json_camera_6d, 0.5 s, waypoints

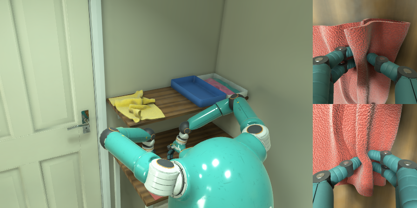R 94 338 1639, -27 89 36, -58 -45 68, 11, tips 0 -14 142, 12 13 144, -12 15 144. L -46 369 1573, -2 91 42, -38 -40 84, 12, tips 0 12 142, 12 -18 145, -12 -18 145. Base. Camera 1069, 4 -89 -46
{"right": {"position": [0.094, 0.338, 1.639], "rotation": [-0.766, 0.024, -0.642, -0.583, -0.446, 0.679], "gripper": 0.011, "thumb": [0.000, -0.014, 0.142], "index": [0.012, 0.013, 0.144], "middle": [-0.012, 0.015, 0.144]}, "left": {"position": [-0.046, 0.369, 1.573], "rotation": [-0.926, 0.145, -0.350, -0.378, -0.396, 0.837], "gripper": 0.012, "thumb": [0.000, 0.012, 0.142], "index": [0.012, -0.018, 0.145], "middle": [-0.012, -0.018, 0.145]}, "base": [0.000, 0.000, 0.000]}

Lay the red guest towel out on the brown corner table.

{"right": {"position": [0.094, 0.338, 1.639], "rotation": [-0.766, 0.024, -0.642, -0.583, -0.444, 0.680], "gripper": 0.021, "thumb": [0.000, -0.021, 0.145], "index": [0.012, 0.017, 0.147], "middle": [-0.012, 0.020, 0.146]}, "left": {"position": [-0.046, 0.369, 1.573], "rotation": [-0.926, 0.146, -0.350, -0.378, -0.395, 0.837], "gripper": 0.020, "thumb": [0.000, 0.019, 0.145], "index": [0.012, -0.021, 0.147], "middle": [-0.012, -0.021, 0.147]}, "base": [0.000, 0.000, 0.000]}
